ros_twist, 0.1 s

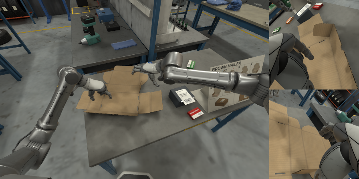R 657 -26 175, 10 10 -99, 52 84 13, 104, tips 6 -34 118, 25 136 118, 6 136 119, -12 136 116. L 540 221 130, 2 -3 -100, -24 97 -3, 57, tips 10 0 134, 16 -100 136, 7 -47 80, -11 -44 72. Base. Head 3 49. Camera 134 3 697, 65 4 -76, 6 -100 0

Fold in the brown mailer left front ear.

right_twist: {linear: {x: -0.067, y: 0.218, z: -0.052}, angular: {x: -0.15, y: 0.11, z: 0.65}}
right_gripper: {position: 0.104}
right_thumb: {thumb_x: 0.003, thumb_y: 0.045, thumb_z: 0.013}
right_index: {index_x: 0.000, index_y: -0.033, index_z: 0.025}
right_middle: {middle_x: 0.000, middle_y: -0.033, middle_z: 0.025}
right_ring: {ring_x: 0.000, ring_y: -0.036, ring_z: 0.023}
left_twist: {linear: {x: -0.065, y: 0.095, z: -0.002}, angular: {x: -0.13, y: -0.04, z: 0.65}}
left_gripper: {position: 0.044}
left_thumb: {thumb_x: 0.006, thumb_y: -0.036, thumb_z: -0.023}
left_index: {index_x: 0.000, index_y: 0.032, index_z: -0.035}
left_middle: {middle_x: 0.000, middle_y: 0.000, middle_z: 0.000}
left_ring: {ring_x: 0.000, ring_y: 0.000, ring_z: 0.000}
cmd_vel: {linear: {x: 0.000, y: 0.000}, angular: {z: 0.00}}
head: {pan: 0.00, tilt: 0.00}
